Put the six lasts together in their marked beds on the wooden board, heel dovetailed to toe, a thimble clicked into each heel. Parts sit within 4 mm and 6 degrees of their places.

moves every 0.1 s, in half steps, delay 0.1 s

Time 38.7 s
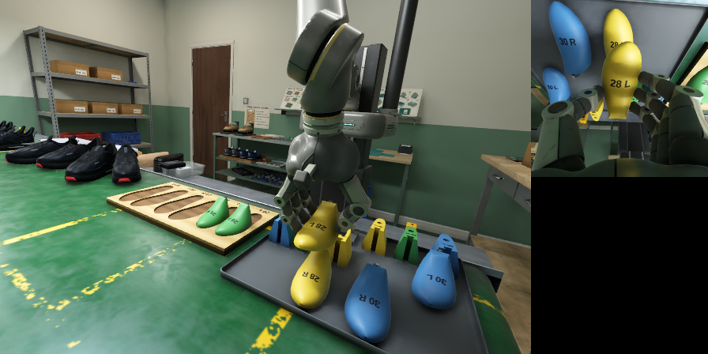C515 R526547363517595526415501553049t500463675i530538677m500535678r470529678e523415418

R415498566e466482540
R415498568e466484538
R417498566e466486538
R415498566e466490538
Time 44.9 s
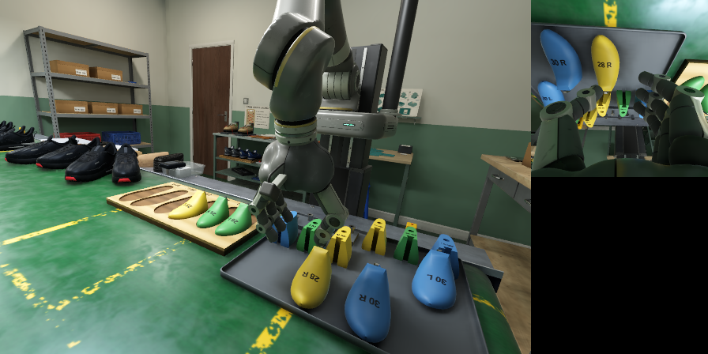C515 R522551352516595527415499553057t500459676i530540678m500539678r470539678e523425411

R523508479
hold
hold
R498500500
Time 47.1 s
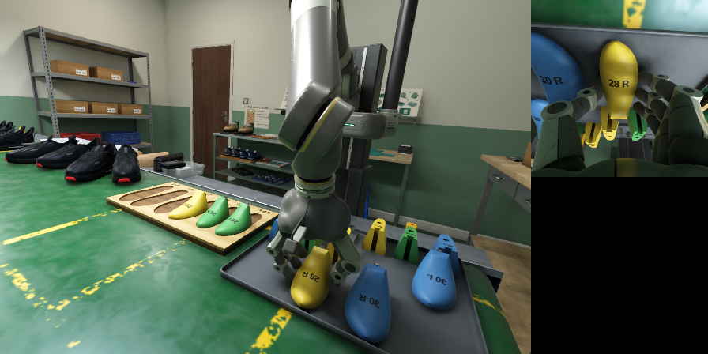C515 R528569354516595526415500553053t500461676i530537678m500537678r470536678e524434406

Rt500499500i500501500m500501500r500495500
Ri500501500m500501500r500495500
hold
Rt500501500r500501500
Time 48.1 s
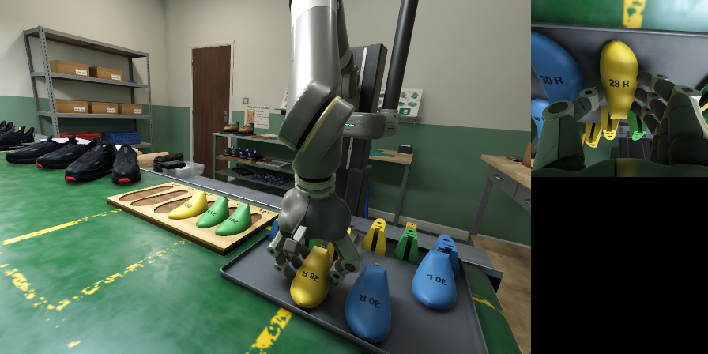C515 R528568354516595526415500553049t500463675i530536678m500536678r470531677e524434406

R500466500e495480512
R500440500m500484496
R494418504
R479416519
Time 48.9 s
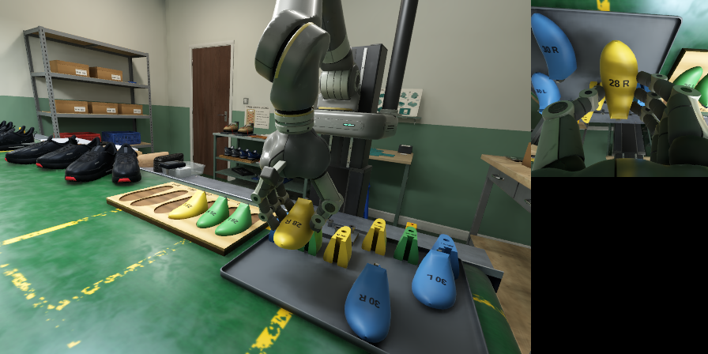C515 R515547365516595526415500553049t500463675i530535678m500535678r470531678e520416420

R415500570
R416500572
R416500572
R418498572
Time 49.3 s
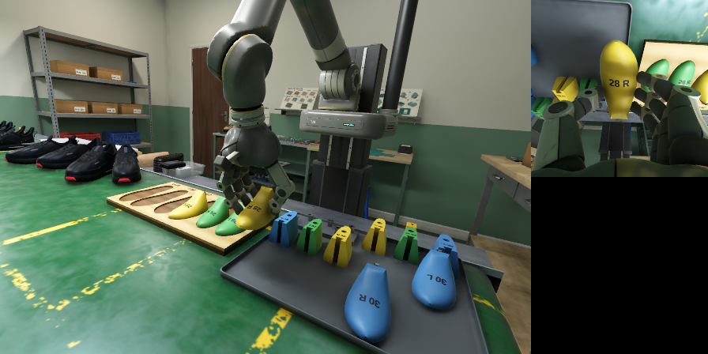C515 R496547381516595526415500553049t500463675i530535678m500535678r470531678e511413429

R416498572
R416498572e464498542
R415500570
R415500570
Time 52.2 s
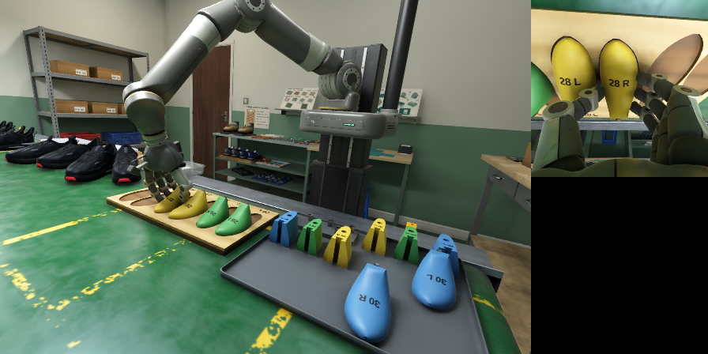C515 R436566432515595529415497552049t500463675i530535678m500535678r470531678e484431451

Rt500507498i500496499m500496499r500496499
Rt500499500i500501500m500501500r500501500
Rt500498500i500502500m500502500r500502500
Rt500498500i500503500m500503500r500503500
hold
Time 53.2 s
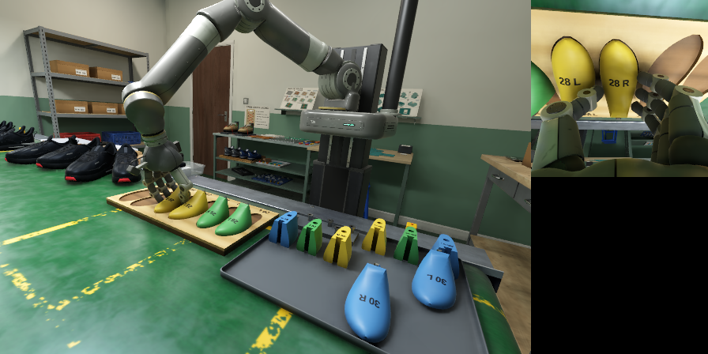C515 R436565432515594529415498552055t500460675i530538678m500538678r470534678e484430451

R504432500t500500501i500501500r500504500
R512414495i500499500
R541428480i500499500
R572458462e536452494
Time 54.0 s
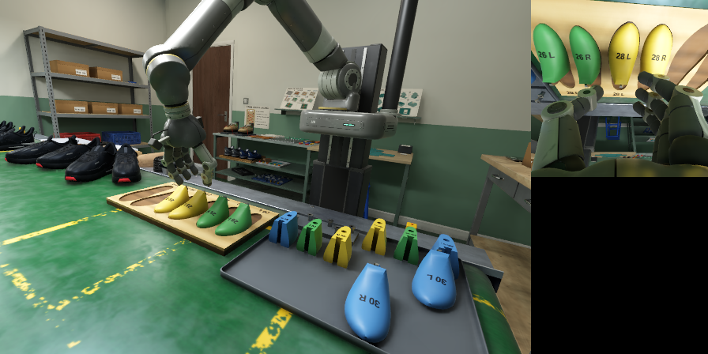C515 R460547419515594529415498552055t500460676i530539678m500538678r470538678e498411447

R596502449
R596500449500502496500e527488477
R596500449e525492477
R594500449e531492472
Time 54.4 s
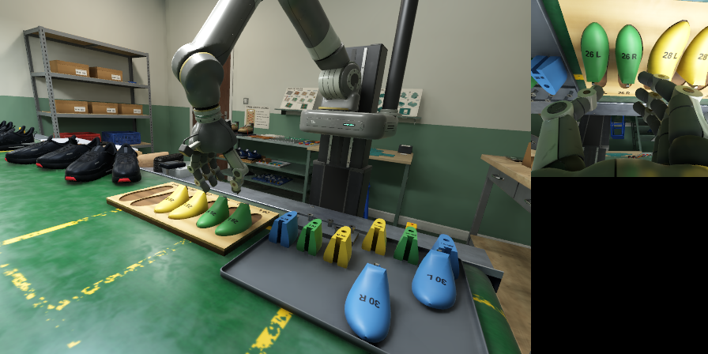C515 R481547408517594529415499553055t500460676i530538678m500538678r470538678e505408441

R598500449e533494470
R598500449502500498500e531496470
R594502449
R594502451
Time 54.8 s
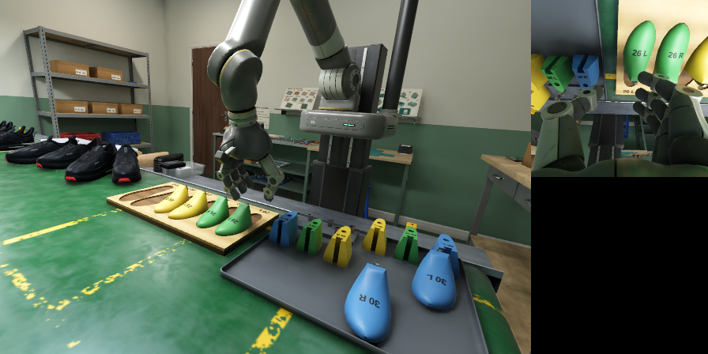C515 R502547396517594530415499553055t500460676i530538678m500538678r470538678e513406434

R596500451
R596500449
R596500449e530508468
R596500449
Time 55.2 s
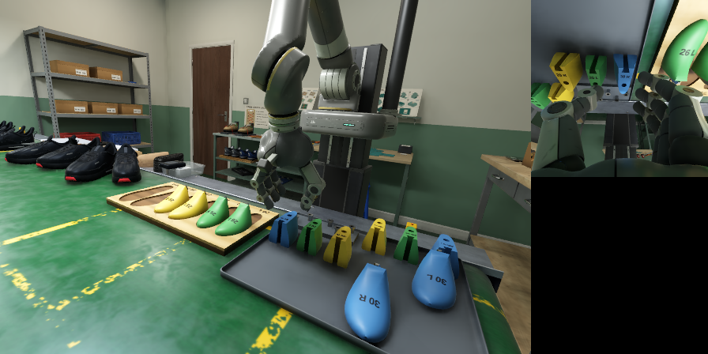C515 R523548385517594530415499553055t500460676i530538678m500538678r470538678e521407427

R594500449500500498500
R596500449
R596502449
R596502449500502498500
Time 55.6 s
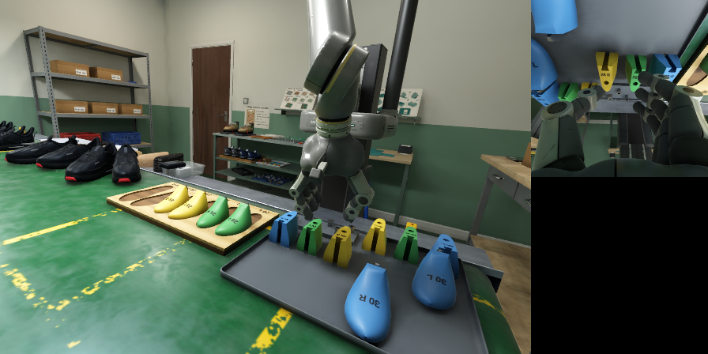C515 R545548374518593531415499553055t500460676i530538678m500538678r470538678e530410419

R594500449e534522464
R594500449500500498500e534524466
R594504451e540526464
R596508451e544530464
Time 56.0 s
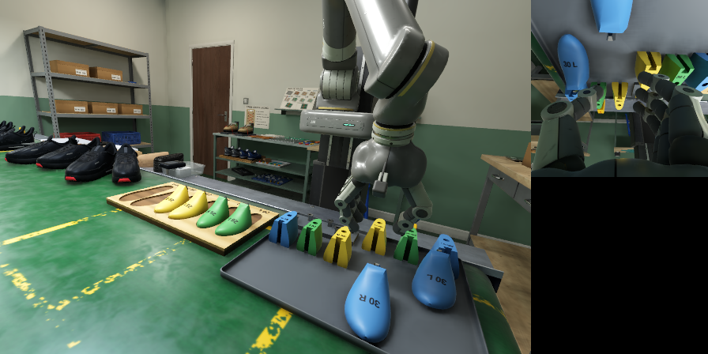C515 R566548363519593531415499553055t500460676i530538678m500538678r470538678e539415411

R592512451500500498500e544536464
R584514456e542538466
R564512465e533530474
R545510478
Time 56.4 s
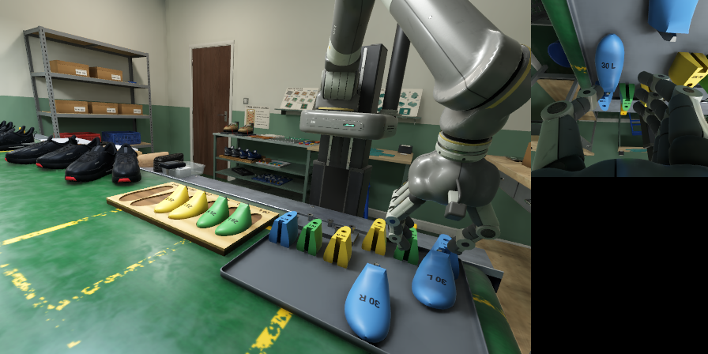C515 R584551353519593532415499553055t500460676i530538678m500538678r470538678e548423403

R521504489
hold
hold
R498500500
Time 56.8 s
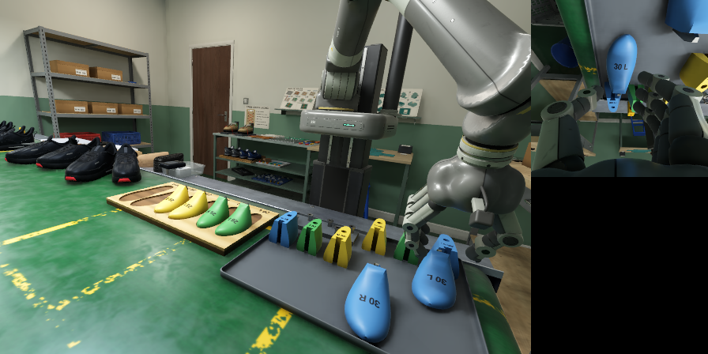C515 R586551352520593532415500553055t500460676i530538678m500538678r470538678e550424402

hold
hold
R504516510t500493500i500506500m500506500r500507500
R509534518
R513554523
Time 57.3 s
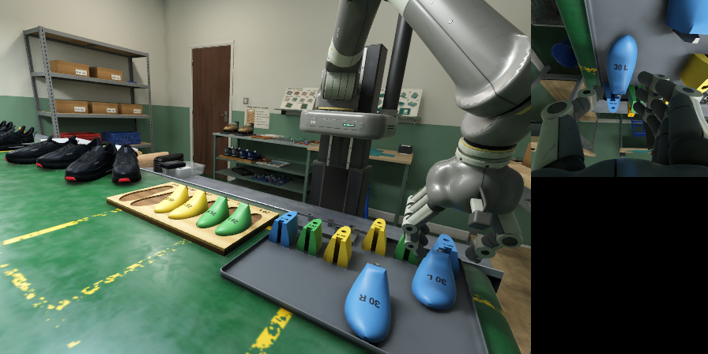C515 R587554353520593531415500553059t500458676i530541678m500540678r470541678e550425402

R513564521500498500500
R509560516
R504546508500500500500
R500524502
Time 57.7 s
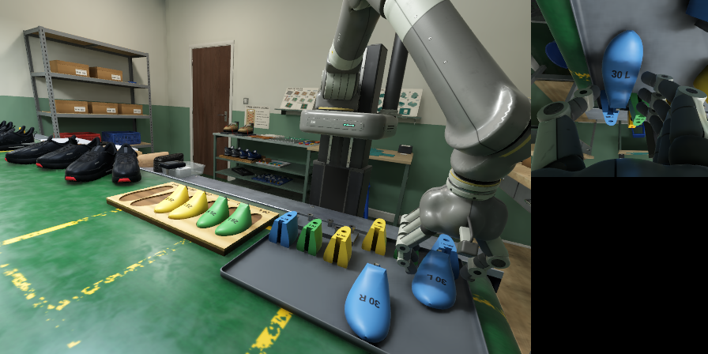C515 R589567357519593532415500552067t500454676i530544678m500544678r470544678e551432398

hold
hold
hold
Rt500504500i500496500m500496500r500496500
Rt500505500i500495500m500495500r500495500
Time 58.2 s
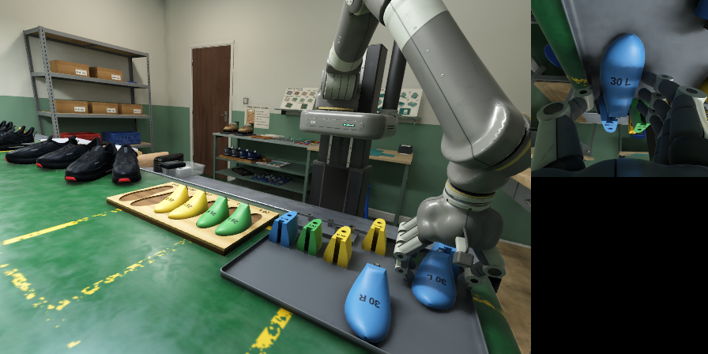C515 R589569357519593532415500553067t500454676i530544678m500544678r470544678e551433398

Rt500505500i500495500
Rt500505500i500501500m500495500r500495500
Rt500505500i500501500m500495500r500495500
Rt500501500m500495500
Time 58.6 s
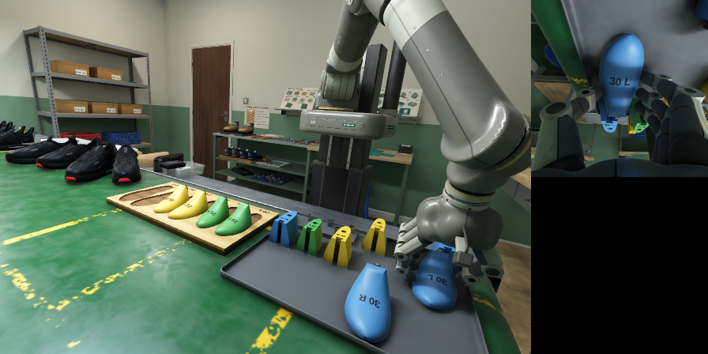C515 R589569357519593532415500553056t500458676i530543678m500538678r470538678e551433398

Rm500495500r500495500
Rm500500499r500495500
hold
Rm500501500r500495500
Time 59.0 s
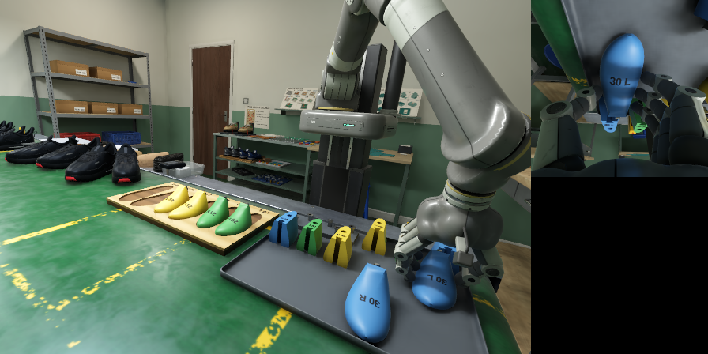C515 R589569357519593532415500553056t500458676i530543678m500537678r470533678e551433398

Rr500496500
Rr500496501
Rt500502500r500501500
Rt500512498i500494499m500494499r500495499
Rt500523494i500488498m500489498r500490497
Rt500530490i500484497m500484496r500485495
hold
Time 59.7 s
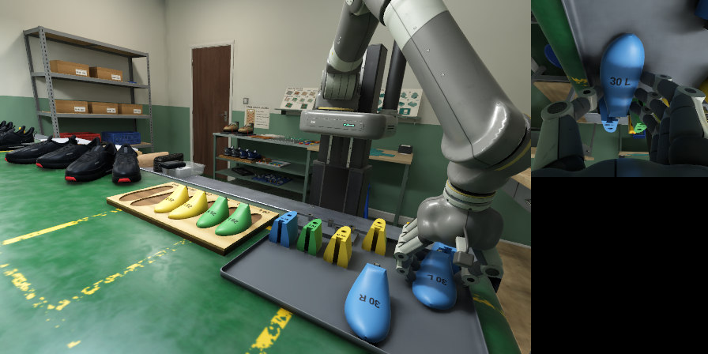C515 R589569357519593532415500553052t500461676i530541678m500536678r470530678e551433398

R500496500t500529491i500483497m500483496r500483495
R500492500
R500482502
R500468502e491480510
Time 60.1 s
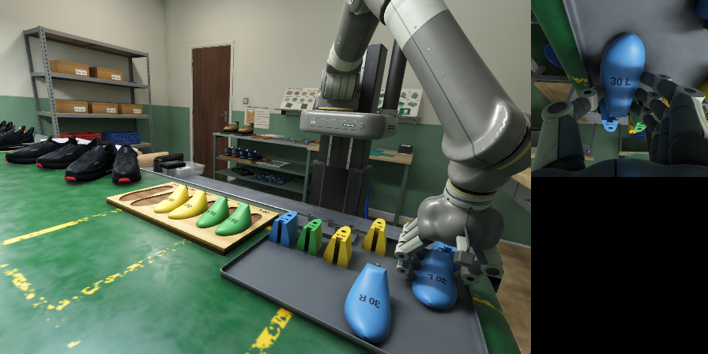C515 R589568357519593532415500553051t500462675i530541678m500536678r470530678e551431399

R500440500
R494418502
R475416511
R451430524
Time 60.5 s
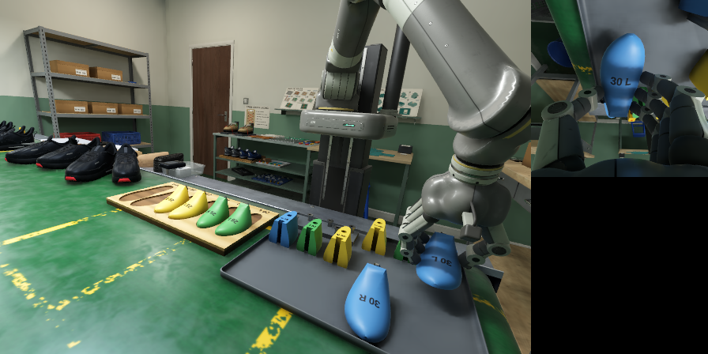C515 R589554358519593531415500553051t500462675i530541678m500536678r470530678e549420405

R426460538
R408486545e448470535
R402498549
R400500549
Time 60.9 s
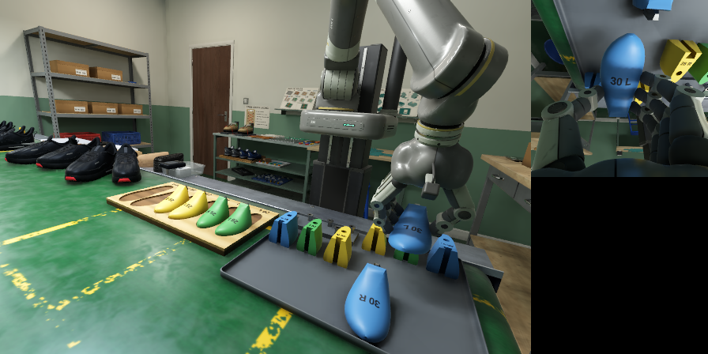C515 R571547366520593531415500553051t500462675i530541678m500536678r470530678e539412413

R402500549
R402500549
R400498549
R402498549e454488534
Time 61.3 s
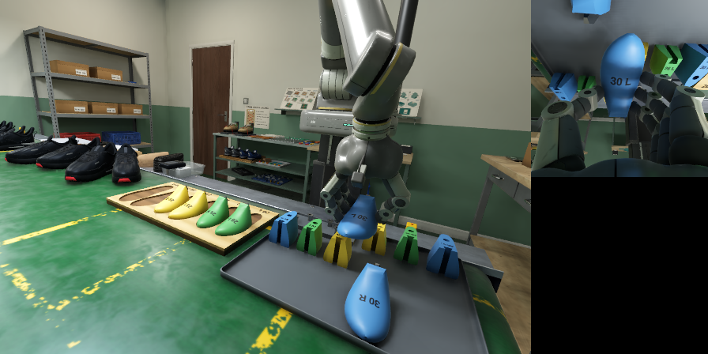C515 R550547377520593532415500553051t500462675i530541678m500536678r470530678e530408421

R404498549
R402500549
R402500549
R402500549
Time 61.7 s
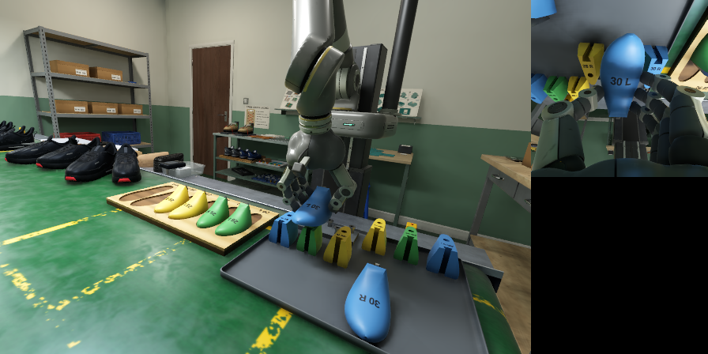C515 R528547388520593532415500553051t500462675i530541678m500536678r470530678e521406428

R402498549
R402498549e460502534
R402498547500500500500
R402500549
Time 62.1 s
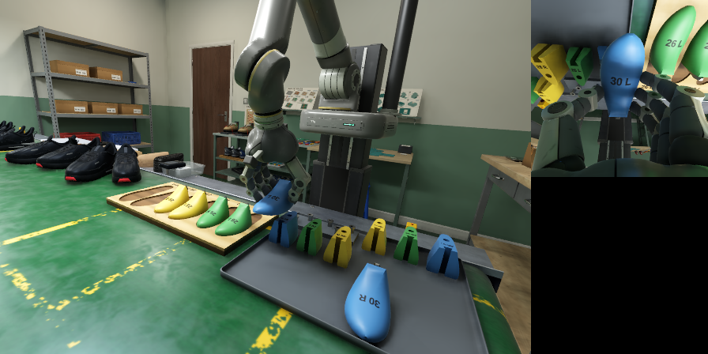C515 R507547398520593532415500553051t500462675i530541678m500536678r470530678e512406436

R404500549
R404498547
R402498549
R402500549e463516528
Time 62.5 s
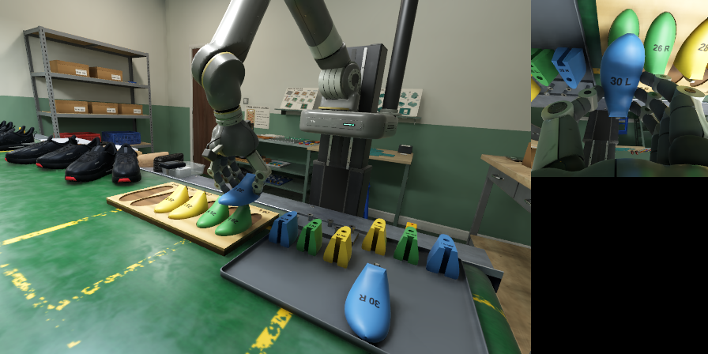C515 R485547409520593531415501553051t500462675i530541678m500536678r470530678e505408442

R404500549e461520528
R404500549e465522526
R402500547e467524524
R402498549e465526522
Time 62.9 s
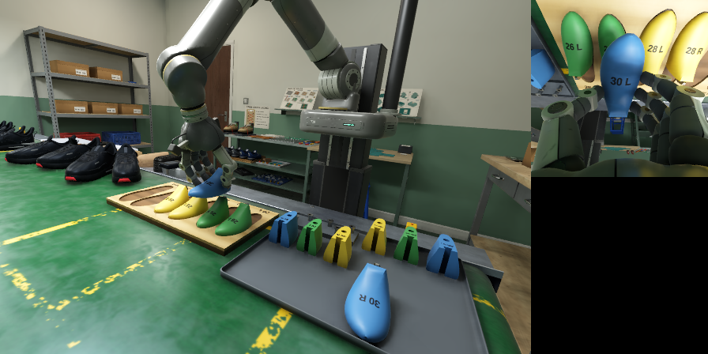C515 R463547420520593532415501553051t500462675i530541678m500536678r470530678e497413448

R402498549e463530522
R402500549
R404500549
R404500547
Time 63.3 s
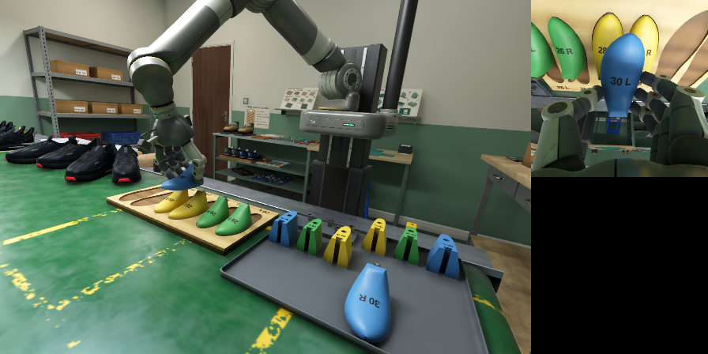C515 R442547431521593532415501553051t500462675i530541678m500536678r470530678e489420453

R402500549
R408508547
R434536533
R463562518
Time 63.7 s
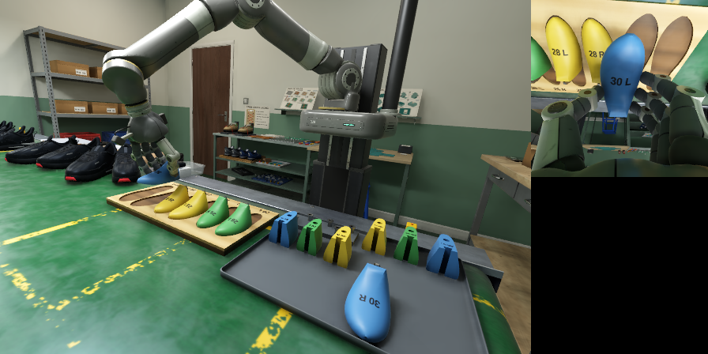C515 R421549441521593532415501553051t500462675i530541678m500536678r470530678e481432455

R484562507e478550503
R496546502
R502524500500500502500
hold
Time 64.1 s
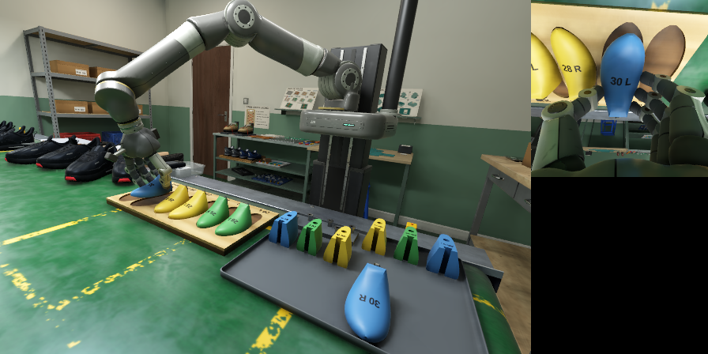C515 R418561443521593532415501553051t500462675i530541678m500536678r470530678e478441456

hold
hold
hold
R498510496498502502500
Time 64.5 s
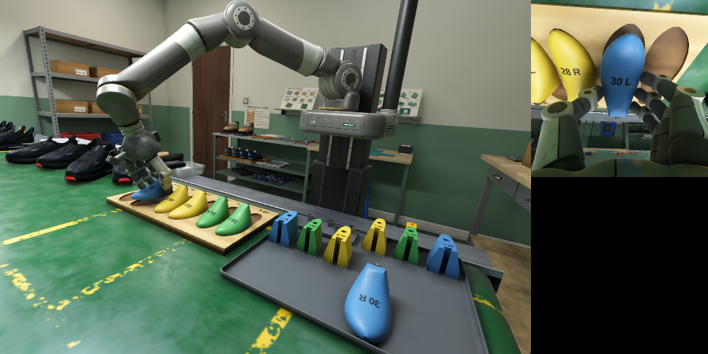C515 R418561443520593532415500553051t500462675i530541678m500536678r470530678e478441455

R496522494
R498524496
R500520500
R500510500
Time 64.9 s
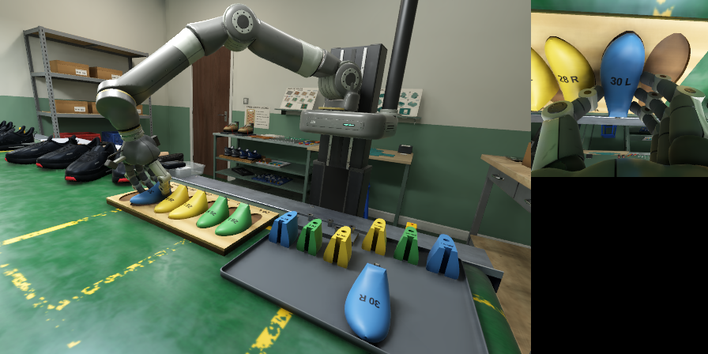C515 R418565442520593531416500554051t500462675i530541678m500536678r470530678e477444455

hold
hold
Rt500522495i500487498m500488498r500487497
Rt500507498i500496499m500496499r500496499
Rt500499500i500501500m500501500r500501500
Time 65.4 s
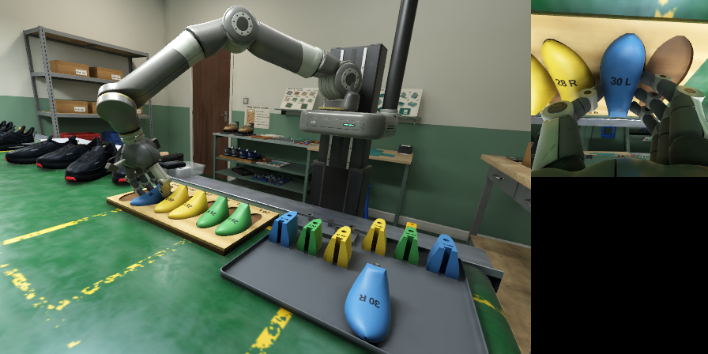C515 R418566442520593531416500554052t500461676i530541678m500536678r470530678e477444455

Rt500498500i500502500m500502500r500502500
Rt500498500i500503500m500503500r500503500
Ri500502500
hold
Ri500499500
R500498500i500497500
R500482500i500496500
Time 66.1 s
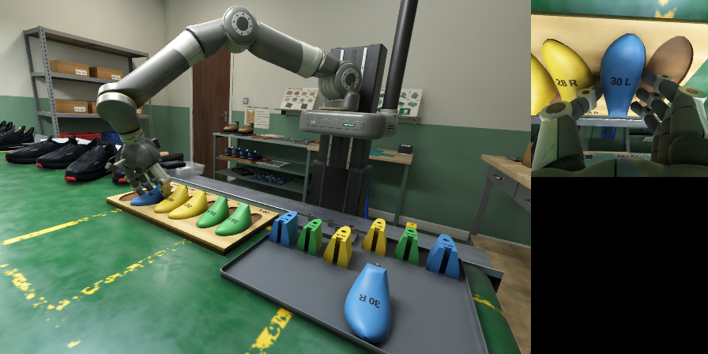C515 R418566442520593531416500554058t500458676i530543678m500539678r470533678e477444455

R502462500
R504434500r500503500
R510416494r500506500
R533430472r500506500
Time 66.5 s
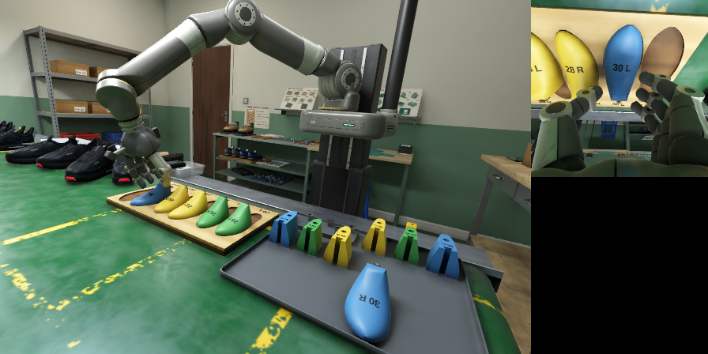C515 R419553441519593531415500553058t500458676i530540678m500539678r470535678e480434455

R560458451e529448487
R577480436
R581494434
R583500434
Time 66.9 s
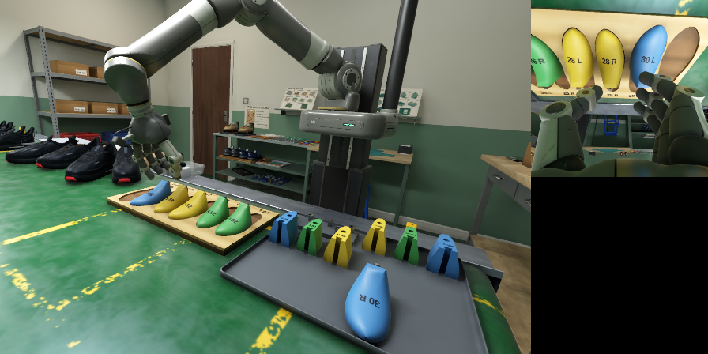C515 R434547429519593531415499553058t500458676i530540678m500539678r470539678e487424451

R583500432
R581500432e527482473
R583502434
R581500434
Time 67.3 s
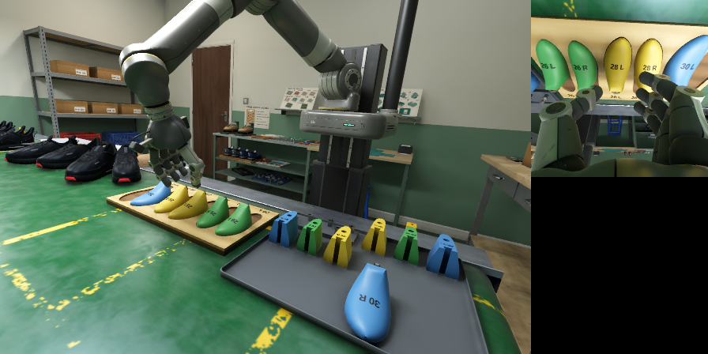C515 R452548414519593531415500553058t500458676i530540678m500539678r470539678e494419444

R583500434
R583500434
R581500432
R581500432e524500469
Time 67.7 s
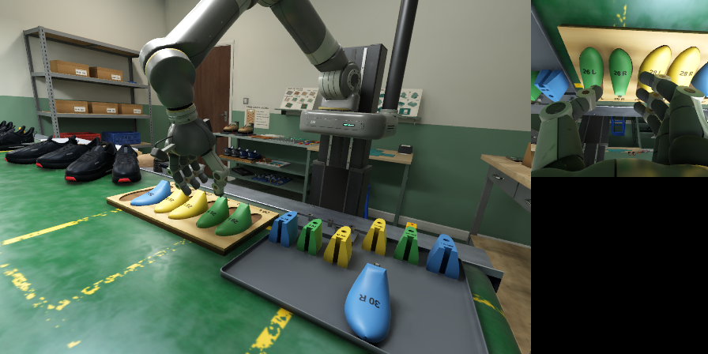C515 R470548399519593531416500554058t500458676i530540678m500539678r470539678e501417436

R581500434
R581502436
R583500434
R583500432
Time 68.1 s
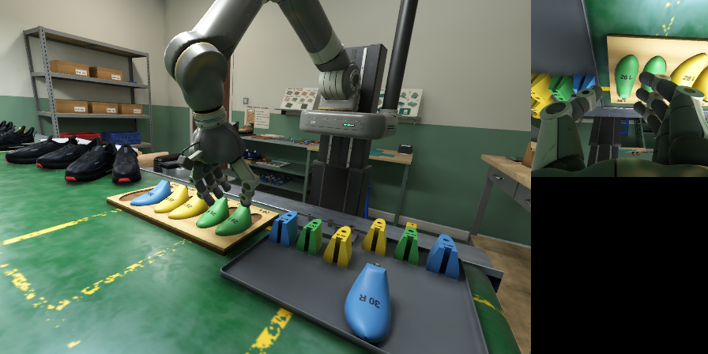C515 R488548384520593531416500554058t500458676i530540678m500539678r470539678e508417428

R581500432
R581500434e526514465
R583500434
R581502434
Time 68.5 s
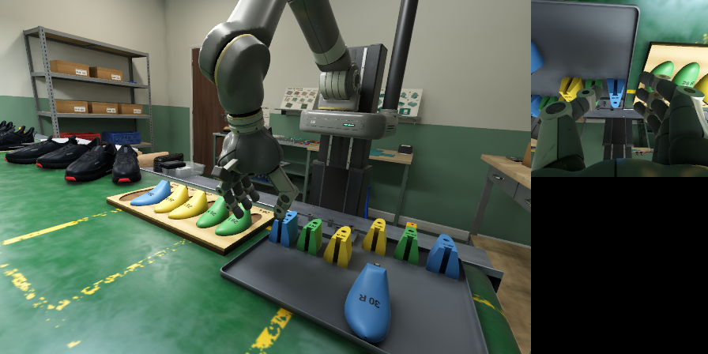C515 R506548369520593531416500554058t500458676i530540678m500539678r470539678e515420420

R583502432
R583500432
R581502434
R581504434e534532462
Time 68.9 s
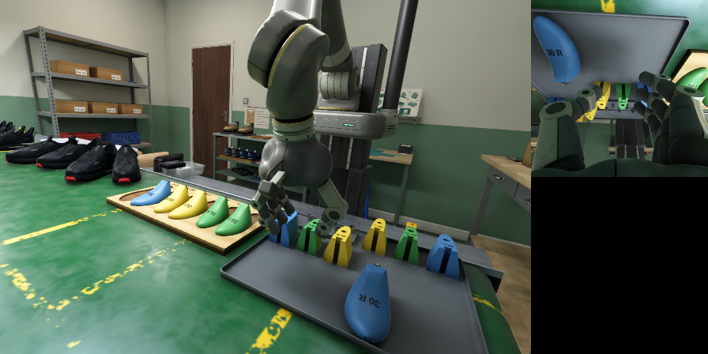C515 R525548354520593531416500554058t500458676i530540678m500539678r470539678e524425411

R581508436
R577512436
R573514440500500498500
R558512453
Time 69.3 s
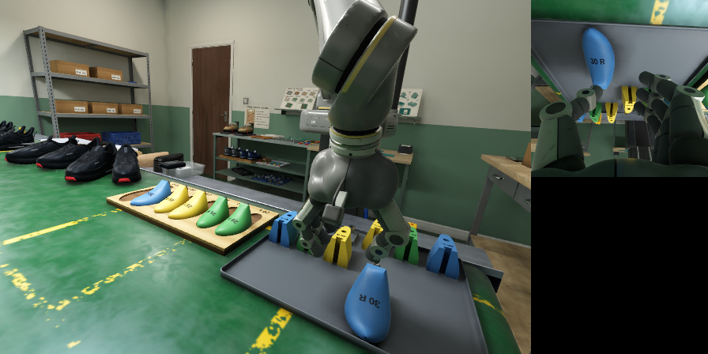C515 R542550340520593532415500553058t500458676i530540678m500539678r470539678e533434402

R537508470
R517504487498500500500
hold
hold
